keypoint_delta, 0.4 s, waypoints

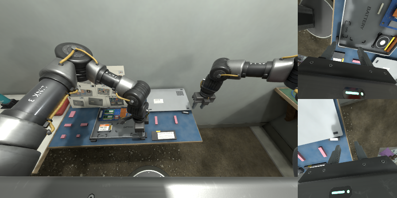R 319 553 392, 0 100 0, 100 0 4, 43. L -47 569 252, -1 100 0, -4 0 100, 67. Base. Head 0 50. Camera 643, 0 77 64, 100 0 0

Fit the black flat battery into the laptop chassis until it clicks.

R500500500 L636512483502501504502501495 B500500500 E500500
